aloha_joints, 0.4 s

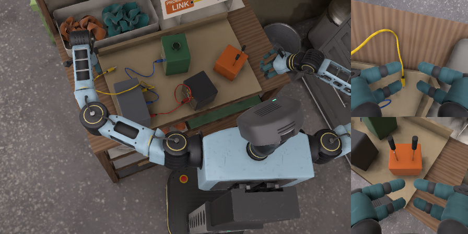R joints 86 72 -86 128 -93 51 -87, 463 -140 1040, 38 51 -77, 80 -59 1, 12, tips 19 -14 109, 19 14 109, -19 14 109, -19 -14 109. L joints 73 70 -73 64 -96 88 22, 488 550 954, 0 0 -100, 88 48 0, 23, tips 19 20 109, 19 -19 109, -19 -20 109, -19 20 109. Torso joints 726. Base. Camera -185 321 2285, 32 -8 -94, -4 -100 7
[1.274, 1.219, -1.270, 1.111, -1.671, 1.537, 0.380, 0.21, 0.019, 0.020, 0.109, 0.019, -0.019, 0.109, -0.019, -0.020, 0.109, -0.019, 0.020, 0.109, 1.501, 1.263, -1.509, 2.234, -1.627, 0.882, -1.524, 0.10, 0.019, -0.014, 0.109, 0.019, 0.014, 0.109, -0.019, 0.014, 0.109, -0.019, -0.014, 0.109, 0.726, 0.000, 0.000, 0.000]

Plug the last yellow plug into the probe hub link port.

[1.247, 1.190, -1.277, 1.225, -1.680, 1.516, 0.348, 0.20, 0.019, 0.020, 0.109, 0.019, -0.019, 0.109, -0.019, -0.021, 0.109, -0.019, 0.020, 0.109, 1.501, 1.264, -1.509, 2.236, -1.628, 0.882, -1.523, 0.11, 0.019, -0.014, 0.109, 0.019, 0.013, 0.109, -0.019, 0.014, 0.109, -0.019, -0.014, 0.109, 0.726, 0.000, 0.000, 0.000]
